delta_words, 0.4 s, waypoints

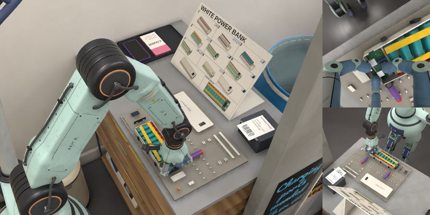R 35 1035 655, -3 100 6, 50 -4 87, 24, tips 0 -19 131, 18 10 129, -18 9 132. Base. Camera 1062, 0 74 67, 100 0 0

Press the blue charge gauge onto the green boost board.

R right 3 up 20 near 11 tipnear 1 cw 4 close 21t500524486i473484481m530483476 B500500500
